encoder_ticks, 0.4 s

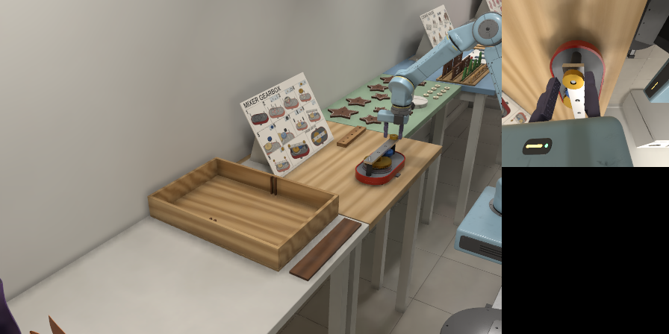R joints 29 25 27 115 -30 52 -109, 494 -64 955, -1 -1 -100, -98 -22 1, 40. Torso joints 488. Base. Camera -121 1568 1702, 56 -70 -46, -79 -61 -4
2377,2329,2350,3353,1711,2638,803,40,488,0,0,2048

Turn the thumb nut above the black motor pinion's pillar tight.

2473,2362,2466,3337,1626,2665,413,40,489,0,0,2048
